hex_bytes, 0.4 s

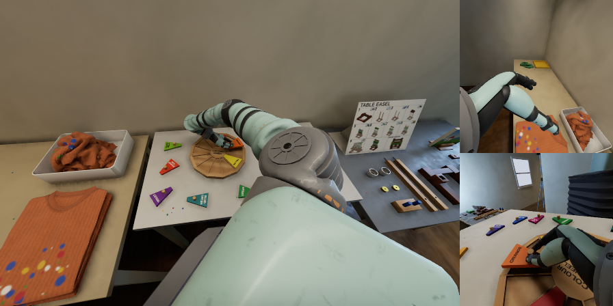R 29 573 517, 74 59 32, 40 0 -92, 2, tips 13 29 105, 13 51 106, 5 38 55. L -503 73 -10, -17 61 77, 96 -5 26, 81, tips 13 10 103, 18 -89 104, 3 -89 105. Base. Head -54 50. Camera 632, 3 78 62, 100 -4 0

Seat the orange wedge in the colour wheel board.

7697F483B7B28B9816FFF8008008008008008008008008008007FB803800800800000800800800800800800800800800800800800800800
